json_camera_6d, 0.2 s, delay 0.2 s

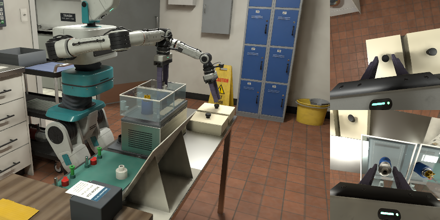R -13 -120 1677, -3 95 32, -39 28 -88, 59. L 320 -67 2017, 29 94 17, -39 28 -88, 50. Base. Camera 687, 3 -95 -32
{"right": {"position": [-0.013, -0.120, 1.677], "rotation": [0.922, 0.152, -0.356, -0.386, 0.283, -0.878], "gripper": 0.059}, "left": {"position": [0.320, -0.067, 2.017], "rotation": [0.875, -0.184, -0.449, -0.390, 0.282, -0.876], "gripper": 0.050}, "base": [0.000, 0.000, 0.000]}

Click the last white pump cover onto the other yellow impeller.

{"right": {"position": [-0.014, -0.161, 1.656], "rotation": [0.922, 0.151, -0.356, -0.386, 0.283, -0.878], "gripper": 0.059}, "left": {"position": [0.320, -0.067, 2.017], "rotation": [0.874, -0.184, -0.450, -0.392, 0.282, -0.876], "gripper": 0.050}, "base": [0.000, 0.000, 0.000]}
